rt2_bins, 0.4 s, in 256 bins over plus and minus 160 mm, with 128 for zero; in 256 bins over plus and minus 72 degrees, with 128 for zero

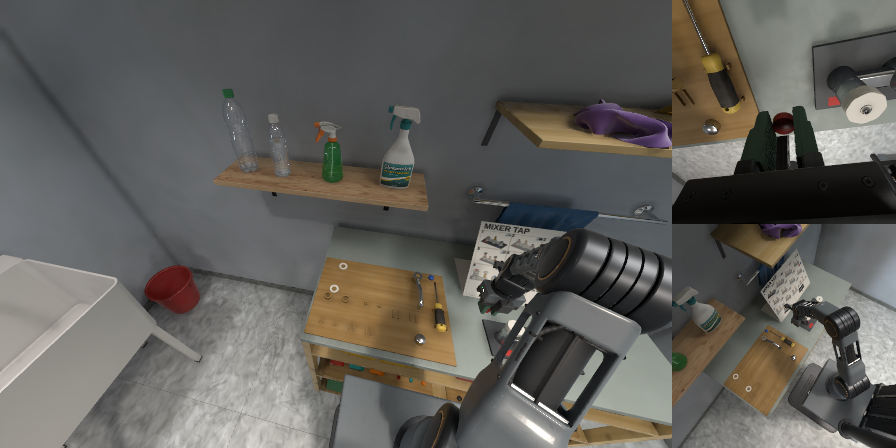R 453 -205 146, 0 1 -100, 1 -100 -1, 21. Base. Camera 21 184 808, 72 16 -68, 21 -98 0

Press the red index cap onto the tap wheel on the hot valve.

0 114 66 133 128 128 128 226 128 128 128
